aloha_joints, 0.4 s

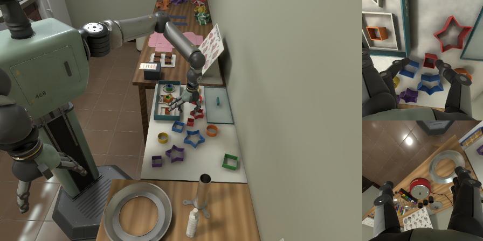R joints 145 38 -126 122 -70 36 76, 440 -205 355, 0 0 -100, 0 100 0, 126, tips 0 -75 145, 23 74 147, 0 74 147, -23 74 147. L joints 79 88 -97 104 -75 -1 -38, 363 520 76, -5 -4 -100, 81 59 -7, 54, tips 0 37 145, 23 -103 129, 0 -35 147, -23 -102 130. Torso joints 771. Base. Camera 860 -241 896, -41 58 -70, 79 61 5
[1.381, 1.534, -1.693, 1.814, -1.306, -0.025, -0.672, 0.43, 0.000, 0.037, 0.145, 0.023, -0.103, 0.129, 0.000, -0.035, 0.147, -0.023, -0.102, 0.130, 2.533, 0.670, -2.201, 2.125, -1.224, 0.625, 1.329, 1.00, 0.000, -0.075, 0.145, 0.023, 0.074, 0.147, 0.000, 0.074, 0.147, -0.023, 0.074, 0.147, 0.771, 0.000, 0.000, 0.000]

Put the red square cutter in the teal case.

[1.360, 1.426, -1.691, 1.723, -1.290, -0.028, -0.764, 0.43, 0.000, 0.038, 0.145, 0.023, -0.102, 0.129, 0.000, -0.035, 0.147, -0.023, -0.103, 0.130, 2.534, 0.671, -2.200, 2.129, -1.224, 0.626, 1.332, 1.00, 0.000, -0.075, 0.145, 0.023, 0.074, 0.147, 0.000, 0.074, 0.147, -0.023, 0.074, 0.147, 0.771, 0.000, 0.000, 0.000]
